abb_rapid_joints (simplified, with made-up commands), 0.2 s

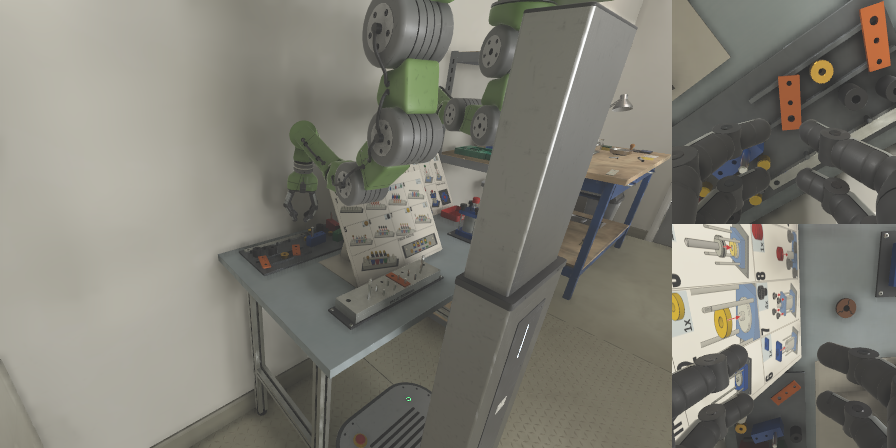R joints 30 -3 85 28 125 141 -83, 481 -432 290, 0 0 -100, -100 3 0, 44, tips 18 -31 146, 18 30 146, -18 30 146, -18 -30 146. L joints -10 -9 43 73 132 129 18, 494 128 147, 7 1 -100, 58 81 5, 17, tips 18 17 147, 18 -17 147, -18 -17 146, -18 17 147. Torso joints 844. Base. Camera -329 687 551, 69 -60 -40, -64 -77 4
T_ROB_R: MoveAbsJ [30.1,-3.1,84.7,28.1,125.1,141.0,-83.0], v10, fine, tool0;
T_ROB_R: g_MoveTo 44.4;
T_ROB_R: Set_thumb [18.4,-30.6,146.3];
T_ROB_R: Set_index [18.4,29.8,146.2];
T_ROB_R: Set_middle [-18.4,30.1,146.2];
T_ROB_R: Set_ring [-18.4,-29.8,146.2];
T_ROB_L: MoveAbsJ [-10.3,-8.7,42.6,72.9,132.3,128.7,18.1], v10, fine, tool0;
T_ROB_L: g_MoveTo 17.5;
T_ROB_L: Set_thumb [18.4,16.9,146.8];
T_ROB_L: Set_index [18.4,-16.6,146.7];
T_ROB_L: Set_middle [-18.4,-16.9,146.4];
T_ROB_L: Set_ring [-18.4,16.7,146.6];
Set_torso [844.1];
Set_base [0.0,0.0,0.0];

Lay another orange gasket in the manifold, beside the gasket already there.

T_ROB_R: MoveAbsJ [30.2,-3.3,84.9,28.1,125.0,141.1,-83.1], v20, fine, tool0;
T_ROB_R: g_MoveTo 44.7;
T_ROB_R: Set_thumb [18.4,-30.1,145.8];
T_ROB_R: Set_index [18.4,30.1,146.3];
T_ROB_R: Set_middle [-18.4,30.4,146.3];
T_ROB_R: Set_ring [-18.4,-30.1,146.3];
T_ROB_L: MoveAbsJ [-8.0,-1.3,33.9,66.4,138.7,121.4,25.2], v300, fine, tool0;
T_ROB_L: g_MoveTo 17.9;
T_ROB_L: Set_thumb [18.4,17.0,147.0];
T_ROB_L: Set_index [18.4,-16.9,146.8];
T_ROB_L: Set_middle [-18.4,-17.3,146.5];
T_ROB_L: Set_ring [-18.4,17.0,146.7];
